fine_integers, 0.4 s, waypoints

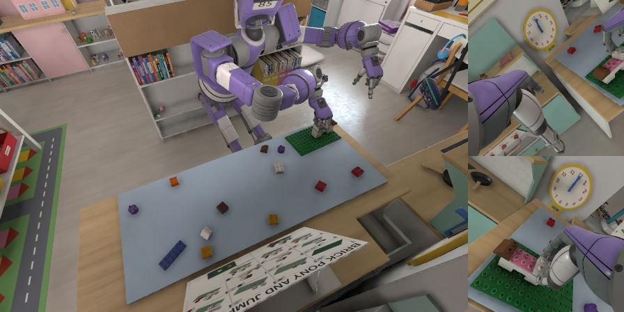R 473 59 80, 1 2 -100, 96 -27 0, 25, tips 14 24 124, 23 64 126, 6 65 125, -10 43 56. L 500 311 162, 0 0 -100, -90 43 0, 71, tips 15 12 123, 15 -104 124, 6 -44 74, -10 -41 66. Base. Camera 789 -665 753, -51 38 -77, 65 76 -5
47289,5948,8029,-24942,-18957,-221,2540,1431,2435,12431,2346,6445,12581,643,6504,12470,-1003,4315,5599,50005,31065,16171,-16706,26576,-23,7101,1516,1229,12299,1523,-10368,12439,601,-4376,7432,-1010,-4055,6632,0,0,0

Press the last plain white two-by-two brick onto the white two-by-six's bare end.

47417,5820,6623,-24919,-18966,-195,1108,1804,5663,11246,2073,4584,11971,541,5268,12051,-999,4232,5653,50029,31067,16193,-16810,26594,48,7120,1503,1201,12308,1511,-10569,12416,603,-4376,7422,-1008,-4056,6623,-11,0,-1
